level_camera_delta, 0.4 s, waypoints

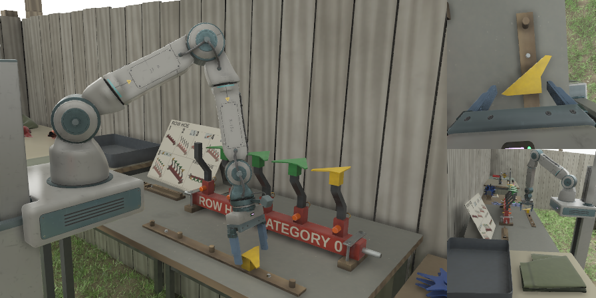R 87 510 994, 19 97 -17, -66 -1 -76, 107. Base. Camera 552, 0 22 98, 100 -2 0

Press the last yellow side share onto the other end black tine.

R500500500500500500462 B500500500
